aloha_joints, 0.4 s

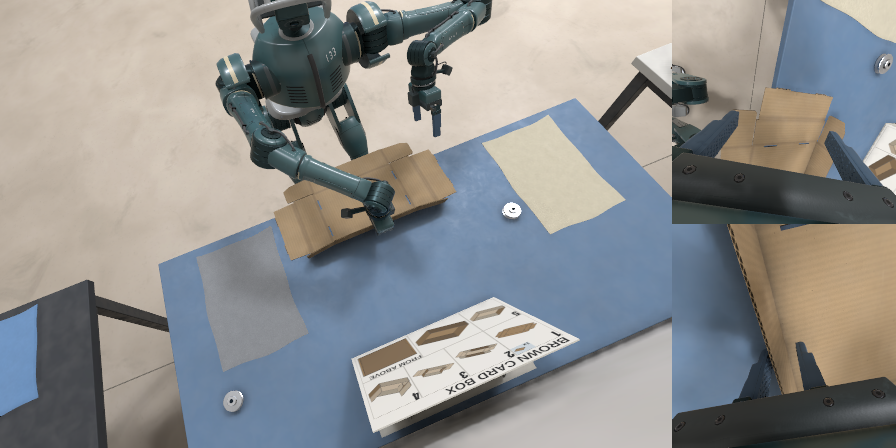R joints 102 -1 -118 50 -56 83 136, 548 -9 824, -13 1 -99, -99 4 13, 31. L joints 105 76 -86 141 87 -88 -27, 356 257 912, 38 -2 -92, 92 -3 38, 110. Torso joints 253. Base. Camera 945 -194 1776, -43 7 -90, 40 91 -11
[1.833, 1.323, -1.507, 2.462, 1.511, -1.541, -0.466, 1.00, 1.788, -0.017, -2.061, 0.876, -0.978, 1.440, 2.373, 0.28, 0.253, 0.000, 0.000, 0.000]

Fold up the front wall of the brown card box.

[1.814, 1.252, -1.512, 2.509, 1.472, -1.541, -0.348, 1.00, 1.824, -0.035, -2.041, 0.821, -0.960, 1.514, 2.351, 0.63, 0.253, 0.000, 0.000, 0.000]
